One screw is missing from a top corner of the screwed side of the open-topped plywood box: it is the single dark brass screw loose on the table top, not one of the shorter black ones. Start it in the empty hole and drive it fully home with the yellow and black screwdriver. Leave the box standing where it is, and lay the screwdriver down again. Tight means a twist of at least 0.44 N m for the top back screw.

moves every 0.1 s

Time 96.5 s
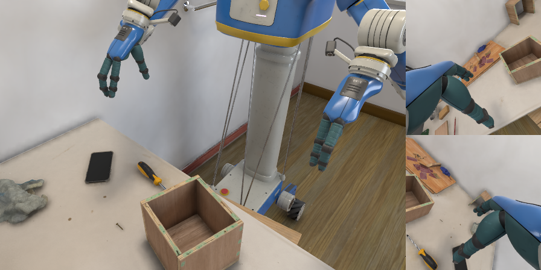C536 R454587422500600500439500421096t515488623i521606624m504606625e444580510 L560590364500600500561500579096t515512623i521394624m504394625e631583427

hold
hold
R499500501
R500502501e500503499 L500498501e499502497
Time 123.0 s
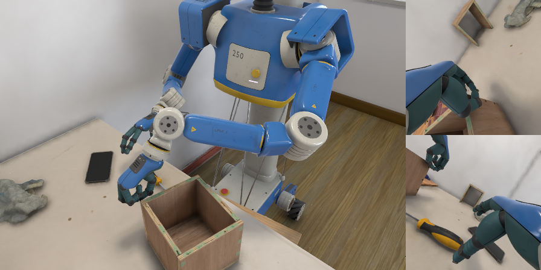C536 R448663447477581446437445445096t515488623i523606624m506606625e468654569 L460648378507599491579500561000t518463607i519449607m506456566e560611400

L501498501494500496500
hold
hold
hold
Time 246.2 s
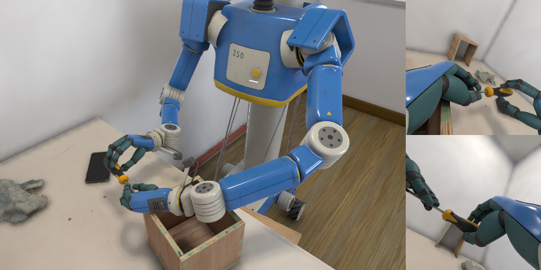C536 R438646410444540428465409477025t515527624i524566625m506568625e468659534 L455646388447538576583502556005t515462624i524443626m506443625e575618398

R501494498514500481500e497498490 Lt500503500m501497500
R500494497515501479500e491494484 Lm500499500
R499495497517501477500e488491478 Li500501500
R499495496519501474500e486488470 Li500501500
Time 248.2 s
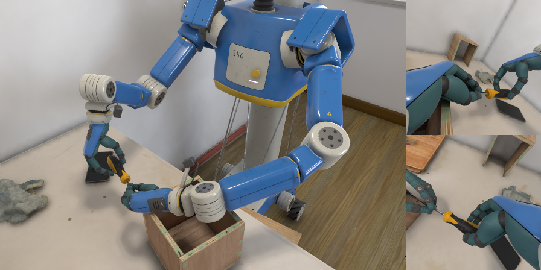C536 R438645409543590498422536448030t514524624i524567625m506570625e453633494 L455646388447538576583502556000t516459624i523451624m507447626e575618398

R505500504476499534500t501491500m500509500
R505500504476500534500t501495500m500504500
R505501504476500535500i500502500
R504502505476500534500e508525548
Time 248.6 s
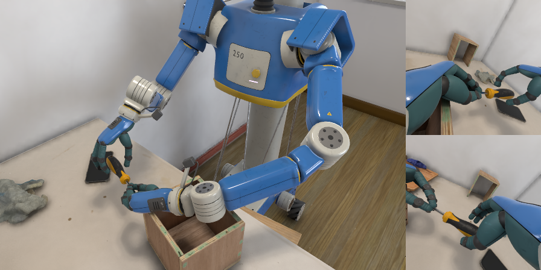C536 R439645410496594466419477445045t515516624i524576625m506577625e456647513 L455646388448538576583502556000t515459624i523451625m507447626e575618398

R503504505476499533500i500501500
R503504504478499531500
R502504503480500528500t500501500
R501505502483500525500e515512523
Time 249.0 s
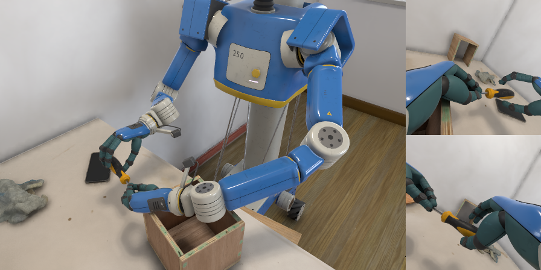C536 R439645411460569440440430460045t515516624i524577625m506577625e462656529 L455646388447538576583502556000t515459624i523451625m507447626e575618398

R501506501485500522500e512509517
R500505501485500521500e509506511
R500505500486500520500
R501503500489499515500
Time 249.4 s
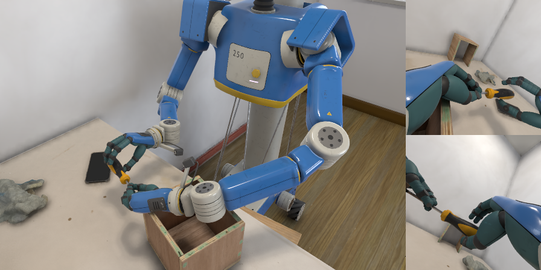C536 R439646411444540428465409477045t515517624i524577625m506577625e466658534 L455646388448538576583502556000t515459624i523451625m507447626e575618398

R501501500494499508500
hold
Lt501494498m499505497
hold
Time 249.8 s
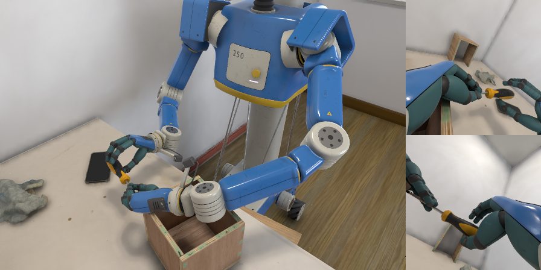C536 R439646411442532425472406481045t515517624i524577625m506577625e465658535 L455646388447538576583502556000t516459624i523451625m507447626e575618398

R499500500t500504500i500496500m500496500
R500501500500502500500
R502501501i500499500m500499500
R502501500500502499500t501512498i499496500m500496499
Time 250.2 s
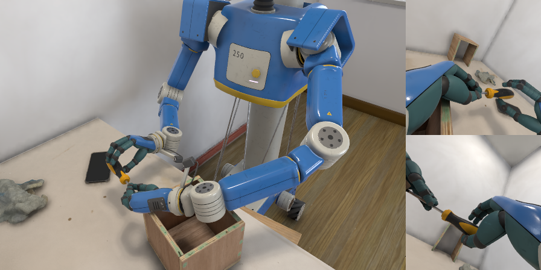C536 R439647411441532426471406482038t515520624i524574625m506574625e466659534 L455646388447538576583502556000t516459624i523451625m506447625e575618398

R501500500t500504500i500496500m500496500
Rt500503500
Rt500496501i500496501m500497501
Ri500496500m500496500
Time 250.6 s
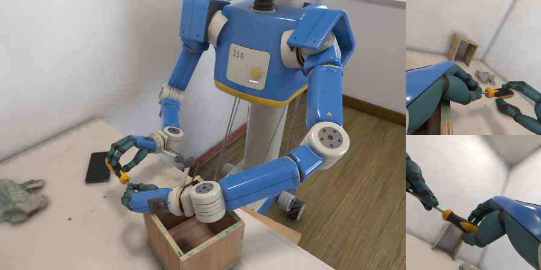C536 R440647411440533427470406482030t515524624i524569625m506570625e467659534 L455646388447538576583502556000t516459624i523451625m506447625e575618398

Ri500495500m500495500
Rt500499500i500494500m500495500
Rm500501500
Rt500504500i500499500m500499500
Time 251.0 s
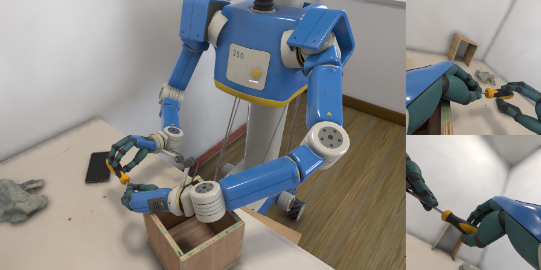C536 R440647411440533427470406482028t515521625i524564626m506566625e467659534 L455646388448538576583502556000t516459624i523451625m506447625e575618398

Rt501515497i499495498m500495498
Rt502524493i499490496m500490496
Rt502527491i498487495m499487495 Lt500495498m500504498
R501499498501500499500t502525492 Lt500497499i500499500m500501499
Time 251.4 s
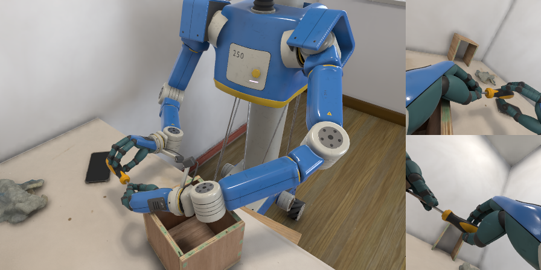C536 R440647411440533427470406482024t515526624i524564625m506565625e467659534 L455646388448538576583502556000t516459624i523451625m506447625e575618398

R501499497502500498500t502525492i498486496m499486495 Lt499503500i501494501m500497500
R500497497506500492500 Lt499506501i502489502m500494500
R500495497510500485500m500487495 Lt499507501i501490501
R500494497513500481500e501499492 Lt500504500i500495500m501496500
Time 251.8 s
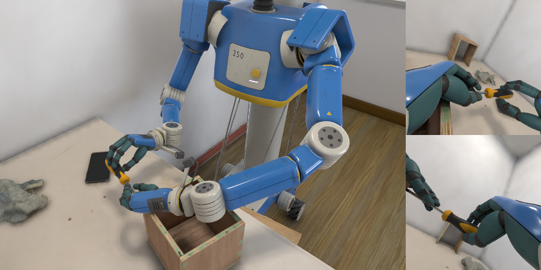C536 R439646411444544430461411476024t514525624i524563625m506564625e469660533 L455646388447538576583502556007t515464625i524442626m506442625e575618398

R500494497515499480500e493495488 Lm500499500
R499494497516499478500t504527491e488492482
R498494496517499475500e486489475
R497495495520500472500e485485466
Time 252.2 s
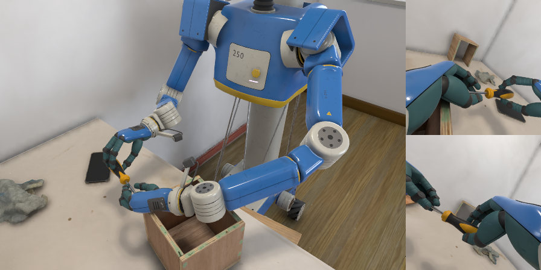C536 R439646410462573443437435459024t514524624i524562625m506564625e465657526 L455646388447538576583502556010t515465624i524441626m506441625e575618398

R497495495522500469500e485480457
R497496494524500466500
R496497494524499465500
R496498494525500464500
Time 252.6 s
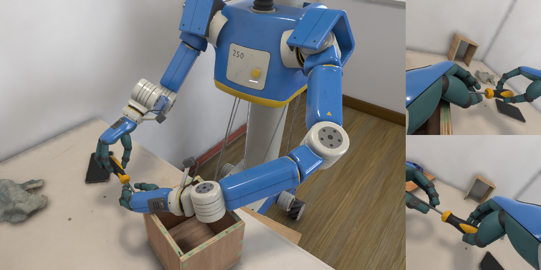C536 R438646410501595470418484445024t514524624i524562625m506564625e460648509 L455646388447538576583502556010t515465624i524441626m506441625e575618398

R497499495525500464500e486461453 Lt500495500i500506500m500505500
R497500495524500464500e485457458
R497501495524501464500e482452463 Lt500495500i500506500m500505500
R498502495523501466500e485451466 Lt500496500i500505500m500505500
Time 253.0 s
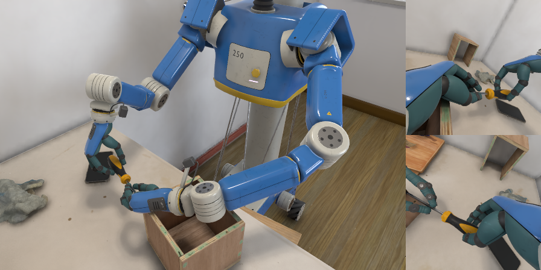C536 R438646410549587502425543450024t514524624i524562625m506564625e454632492 L455646388447538576583502556001t515461625i524446626m506445626e575618398

R498501496520501470500 Lt500498499i499502499m500501499
R500500497513501480500t506528491 Lt500494498i499503498m500502498
R502499498504500494500t504521494i498491497m499491497 Li499502498
R503497499493500511500t501507499i499497499m500497499 Lt500492498i500501499m500503499
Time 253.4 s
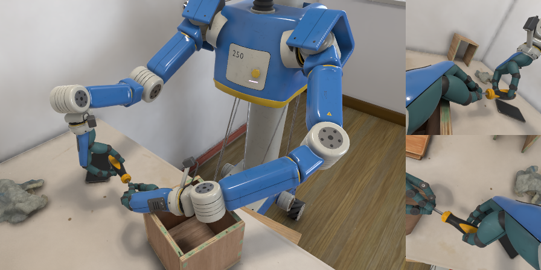C536 R438646410571569517440571462024t514524625i524562625m506564625e451620484 L455646388447538576583502556000t516461625i523452625m506447625e575618398

R504496500484500523500t500499500i500501500m500501500
R505497501479499530500t500497500i501503500m500503500 Lm500503499
R505497502476499534500t500495500i500504500m500504500
R506498503476499535500t501490500i500514500m500512500 Lt501492497i500499500m500504498
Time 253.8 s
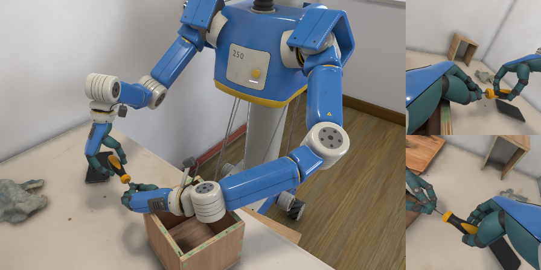C536 R439646409538592495421530447031t514521625i524566625m506568625e453635496 L455646388447538576583502556000t515460625i522454624m506447625e575618398

R505499504476499535500t501494500i500512500m500509500
R505501504476499534500t501498500i500507500 Lt501492498
R504502505476500534500
R505503505476500534500
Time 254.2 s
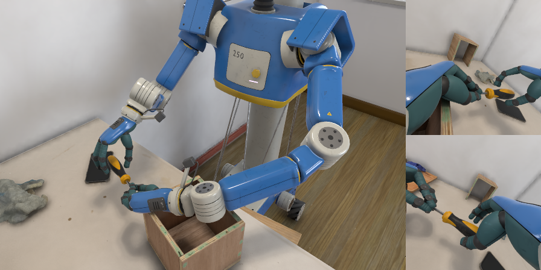C536 R439646410492592463421471446046t514516625i524577626m506577625e456648515 L455646388448538576583502556000t513460625i522454624m507447625e575618398

R504503504477500532500e512520543
R503504504479500529500
R501504503482500526500
R501505502484500524500
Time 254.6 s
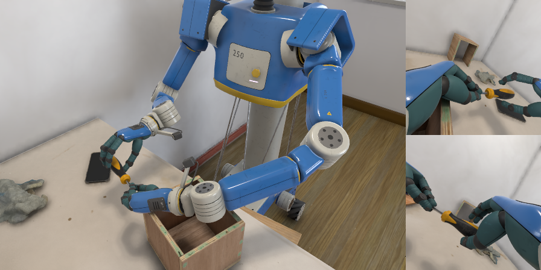C536 R439645411458567439442428461046t515516625i524577626m506577625e462656530 L455646388448538576583502556000t513460625i522454624m507447625e575618398

R501505501485500522500e512509515
R501505501485500520500e507505509
R501505500487499519500
R500503500492499513500
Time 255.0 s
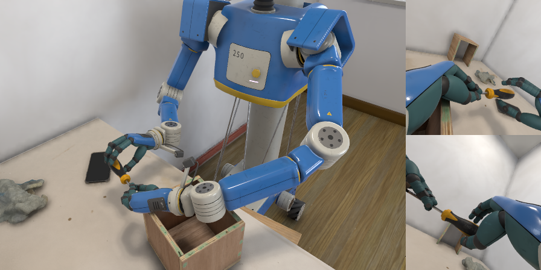C536 R439646411443538427467408478046t515516625i524577626m506577625e465658534 L455646388448538576583502556000t513460625i522454624m507447625e575618398

hold
R499498500
hold
hold
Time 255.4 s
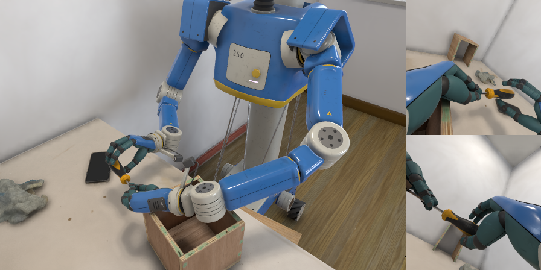C536 R439646411441533426471406481046t515516625i524577626m506577625e465658534 L455646388447538576583502556000t513460625i522454624m507447625e575618398

R501499500499501499500t501505500i500498500m500499500
R503499501498502499500t501512498i499495499m500496499
R503500501499502500500t500507500i500494500m500495500
R501500500500501500500t500501500i500495500m500496500 Lm499505498
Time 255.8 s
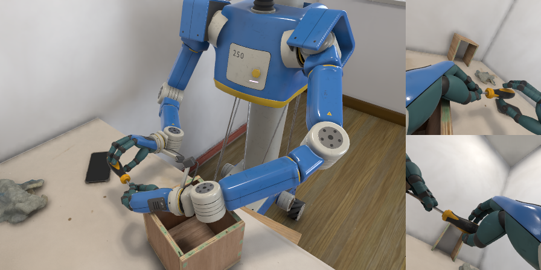C536 R440646411440532427471406483034t515523624i524572625m506573625e466658534 L455646388447538576583502556000t513460625i522454624m507447625e575618398

Rt500497500i500496500m500496500
R500499500i500495500m500496500
Ri500495500m500496500
Ri500495500m500501500 Lt502493498
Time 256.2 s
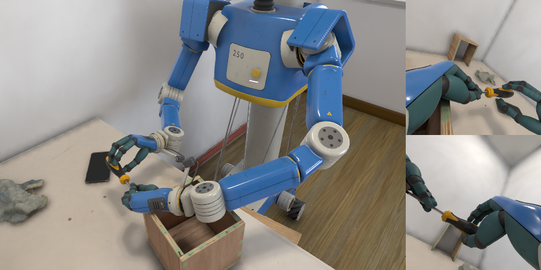C536 R440646411440532427470406483032t515521624i524566625m506569625e466659534 L455646388448538576583502556000t513458624i522455624m506448625e575618398

Ri500495500 Lm500504499
Rt501506499i500498499m500497499
Rt501515497i499494498m500492498
Rt502523494i498490496m500488496 Li501499500
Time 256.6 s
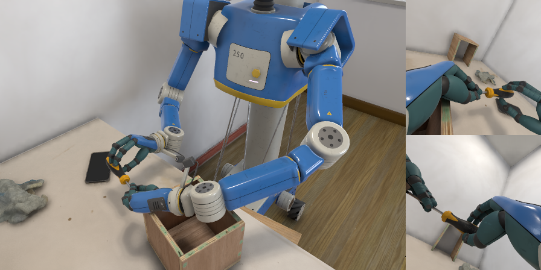C536 R440646411440532427470406483026t515525623i524565625m506567624e466659534 L455646388448538576583502556000t512459624i522455624m506449626e575618398

Rt502519495m500491497 Lt504492498
Rt502519495i499488497m500490497
R500500498501500499500t502520495 Lt504496498i501496501m500501498
R501499497502500497500m499490497 Lt503502499i502492501m501496499
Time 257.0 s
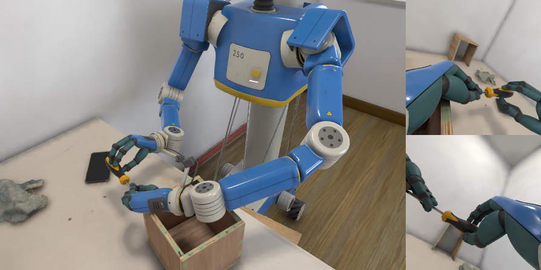C536 R440646411440534427469406482024t515526624i524564625m507566625e466659534 L455646388448539576583502556000t512459624i523454624m506448625e575618398

R501498497506500491500t502521494i498488496 Lt503507500i502485503m501493500
R500496497510500485500t502523493i498487496m499489496 Lt502507501i502488501m500493500
R499494496513499482500 Li500491500m500495500
R499494496514499480500i498488496e494496487 Li499497499
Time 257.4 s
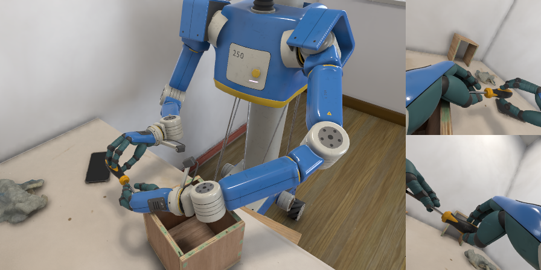C536 R440646411449555434451418470024t514525624i524562625m506565624e468659532 L455646388447538576583502556010t515465625i524441625m506440625e575618398

R498494496516499478500i498489496e487492482 Li499499500m501500500
R498494496518499476500e485488475 Lm500501500
R497494495520499472500e484485467
R497495495521499469500e485481460
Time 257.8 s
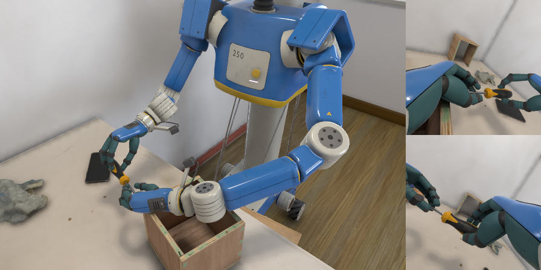C536 R439645410474583451428450453024t514525624i524562625m506565624e463655523 L455646388447538576583502556010t515466625i524440625m507440625e575618398

R496496495523499466500t504525492i498490497e486476454
R496497495524499465500
R496498494525500464500
R497499494525500464500 Lt500494500i500505500m500505500
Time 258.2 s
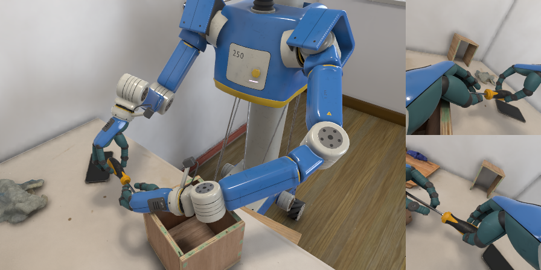C536 R438646410520596482417507445024t514525624i523562625m506565624e458645504 L455646388447538576583502556010t515465625i524441626m506441625e575618398

R497500495524500464500e483457459
R497500495523500464500e482453464 Lt500494500i500506500m500505500
R496500496522500466500 Lt500498500i500506500m500505500
R498502496520500470500 Lt500495498i500501499m500501499
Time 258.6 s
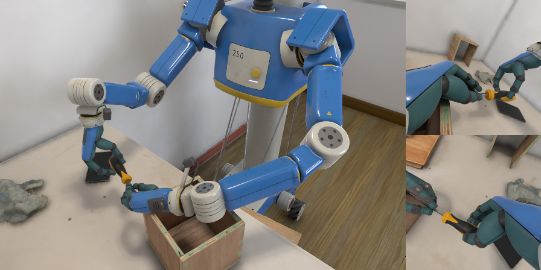C536 R438646410563577510433560456024t514525624i523562625m506565624e453627489 L455646388447538576583502556000t516462626i524448626m507446626e575618398

R500501497513500481500 Lt500490496i499502498m500502498
R502499498505500493500t503519495i499492498m500493498
R503498499493500510500t501506499i500497499m500497499 Lt499491497
R504497500484500524500t500499500i500501500m500501500
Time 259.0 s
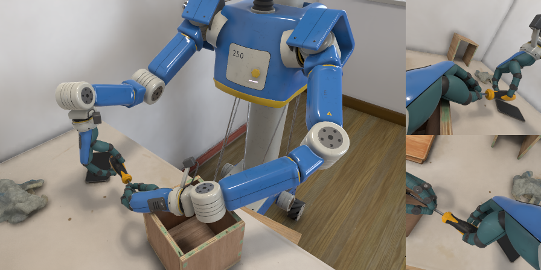C536 R438646409564576511434561456025t514524624i523563625m506566624e452622485 L455646388448538576583502556000t516460625i523448624m507446625e575618398

R505497501478500531500t500497500i500503500m500503500
R505497502476500534500t500495500i500505500m500504500
R505498504476500534500t501490500i500513500m500511500 Lt500493498
R506499504476499535500t501494500
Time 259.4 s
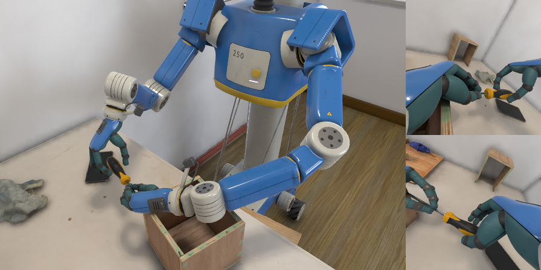C536 R439645409521596482417508444041t514517624i523573625m506574625e455640500 L455646388448538576583502556000t516459624i523448624m507444625e575618398

R505500505476500534500i500507500m500505501 Lm499504498
R505502505476500534500i501502500
R504503505477500533500
R504504504478500532500t500501500e512520542
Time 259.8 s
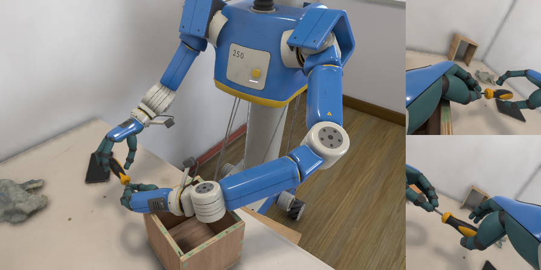C536 R439645410476584451428451451046t515516624i524577625m506577626e459652519 L455646388448538576583502556000t516459624i523448624m506445625e575618398

R503504504479500529500e513517536
R502504503482500526500e515514527
R501505502484501523500e516512520
R501505501485501522500e514508514
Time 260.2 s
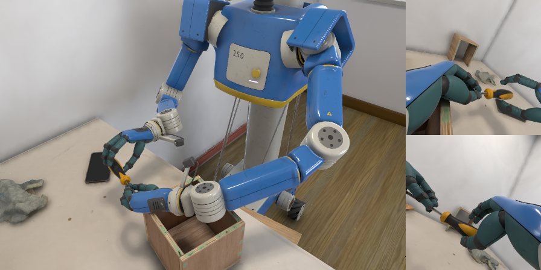C536 R440646411451556433451419468045t515517624i524577625m506577626e465658531 L455646388448538576583502556000t516459624i523448624m506445625e575618398

R501505501485500521500e510505509
R501504501487500519500e503502504
R501503500491500513500
hold
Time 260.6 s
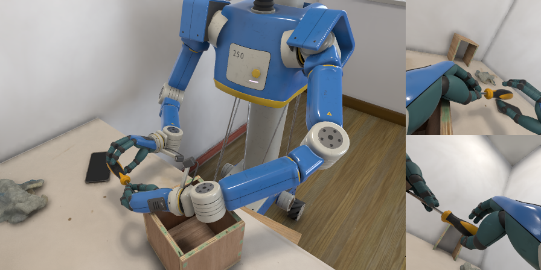C536 R440647411441532426471406482045t515517624i524577625m506577626e467659534 L455646388447538576583502556000t516459624i523448624m506445625e575618398

hold
Lt499495498
hold
R499500500t500502500i500498500m500498500
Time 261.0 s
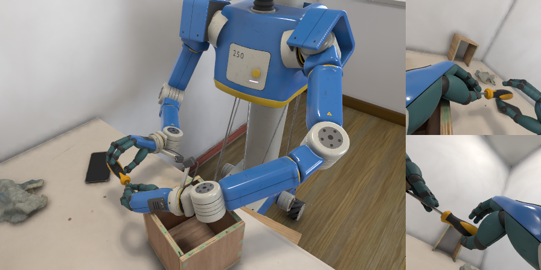C536 R440646411441532426471406482045t515517624i524577625m506577626e467659534 L455646388447538576583502556000t515459624i523448624m506445625e575618398

R500502500499500499500t501511499i499495500m500494499
R500503501t500505500i500495500m500495500
R500502500499500499500t500503500i500495500m500495500
Rt500497500i500495500m500495500
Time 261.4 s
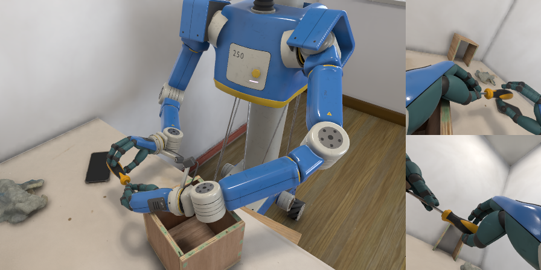C536 R440647411441532426470406484033t515523624i524571625m506571625e467659534 L455646388447538576583502556000t515459624i523448624m506445625e575618398

Rt500497500i500495500m501495500
Ri500495500m501495500
Ri500495500m500495500
Ri500495500m500495500
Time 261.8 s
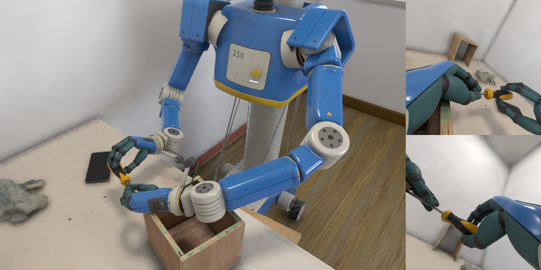C536 R440647411441532426470406484029t515520624i524565626m507564625e467659534 L455646388448538576583502556000t515459624i523448624m506445625e575618398

Ri500495500m500495500
Ri500495500m500500499
R500500500i500494500m500501500
Rt500506500i500498499m500497499
